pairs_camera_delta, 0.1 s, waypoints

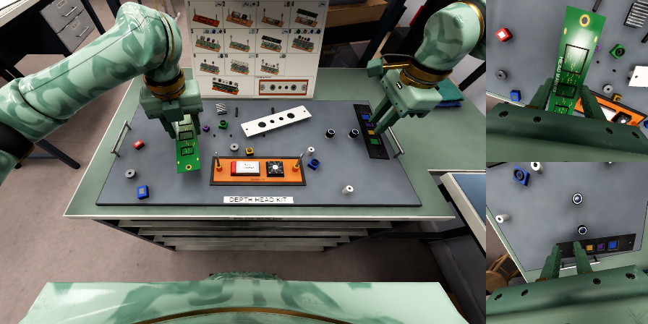R 333 -95 461, -1 53 85, 1 -85 53, 25. L -143 -77 461, -1 52 85, 98 -18 12, 51. Base. Head 0 58. Camera 453, 0 -53 -85

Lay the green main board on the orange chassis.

R: position x=+0 y=+0 z=+0 rotation rx=+0.4 ry=+0.7 rz=-0.5 | L: position x=+18 y=-2 z=-16 rotation rx=-0.5 ry=-3.8 rz=-6.9 grip=-10 | base forward=-1 left=+0 turn_left=+0.0 | head pan=-0.1 tilt=-0.2
